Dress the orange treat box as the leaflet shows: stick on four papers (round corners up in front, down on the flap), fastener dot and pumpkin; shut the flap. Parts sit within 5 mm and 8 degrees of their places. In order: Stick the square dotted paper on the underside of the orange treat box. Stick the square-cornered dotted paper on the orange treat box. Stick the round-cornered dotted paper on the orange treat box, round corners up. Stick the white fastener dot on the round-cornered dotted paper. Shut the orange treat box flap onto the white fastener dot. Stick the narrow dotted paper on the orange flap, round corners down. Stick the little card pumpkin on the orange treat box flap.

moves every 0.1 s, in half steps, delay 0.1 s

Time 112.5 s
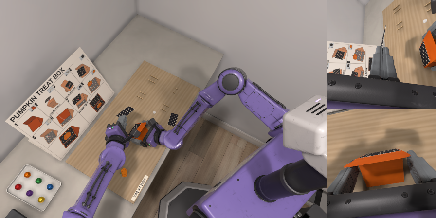C561 R493760356431560539549499587094e576665368 L478718353508542591541581459000e462655231

R565444464e520436499 L490482471514528520500
R560446464 L490482469514528520500
R549456472 L487484469515528517500
R530476483 L486484467516528519500
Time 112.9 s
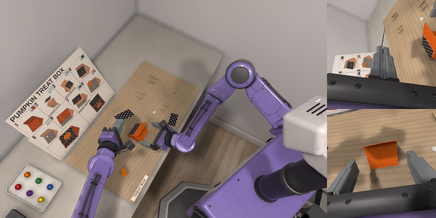C561 R504750350431560539549499587094e580654369 L476714348520535591522589461000e463669218

R513490494 L487482469515528517500
L490482474512526516500
L493486481511522513500
L497492488
